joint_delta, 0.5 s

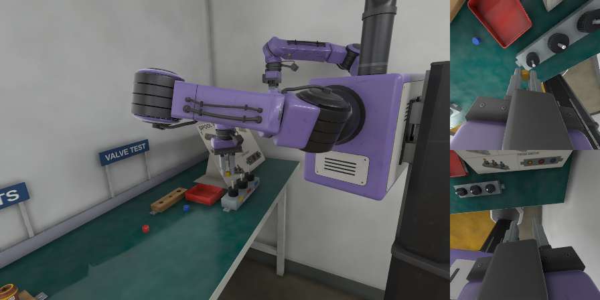R joints 137 43 67 100 -17 -117 68, 460 -181 347, 0 0 -100, 39 -92 0, 31. L joints 109 51 68 123 -55 -94 68, 412 158 132, 0 0 -100, -48 -88 0, 19. Torso joints 713. Base. Camera -121 651 419, 71 -65 -27, -68 -73 -5

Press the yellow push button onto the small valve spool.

R500501500501500500500500 L473457501484477526524490 B500500500
